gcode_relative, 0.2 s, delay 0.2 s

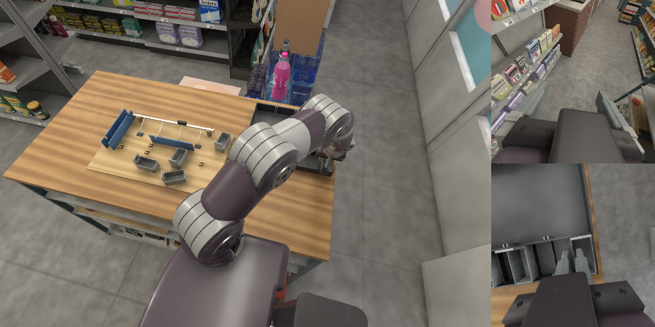R -207 -647 921, 1 -34 -94, -100 -1 0, 14. L 335 410 1184, 85 19 -50, 21 -98 0, 94. Base. Head -75 58. Camera -45 -69 1712, 14 -51 -85, -97 -26 0

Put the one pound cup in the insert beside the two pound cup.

T1 G91 G1 X32.0 Y15.4 Z16.0 A1.5 B1.5 C7.2 S13.9
T2 G91 G1 X0.0 Y0.3 Z-0.1
